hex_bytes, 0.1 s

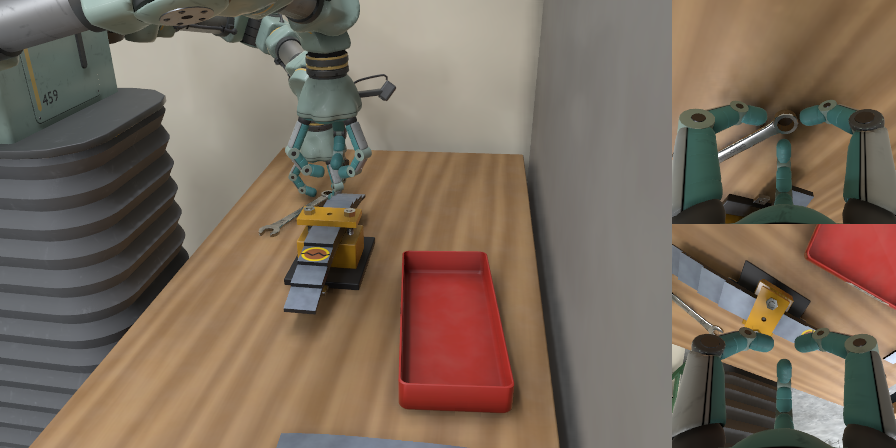R -20 356 905, 1 100 0, -21 0 -98, 27, tips 0 -21 133, 18 11 132, -18 11 132. L -40 520 1208, 5 100 7, 60 -8 80, 41, tips 0 28 133, 25 -15 133, -24 -14 133. Base. Camera 1368, -2 44 90, 100 4 0

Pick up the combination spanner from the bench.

800800800800800800CF8800800800800800800800800800800800800800800800B6C800800800800800800800800800800800800
